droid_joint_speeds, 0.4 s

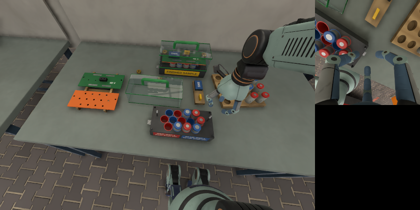R joints 0 -7 121 1 56 85, 330 3 983, -1 1 -100, 7 -100 -1, 45, tips 0 -31 147, 26 15 146, -26 15 147. Torso joints 184. Base. Camera 45 218 1417, 50 6 -86, 12 -99 0

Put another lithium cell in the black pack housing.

[0.60, 0.41, -0.53, 0.11, 0.13, -0.74, 0.68, 0.000, 0.000, 0.000, 0.000, 0.000, 0.000, 0.000, 0.000, 0.000, 0.000, 0.000, 0.000, 0.000]
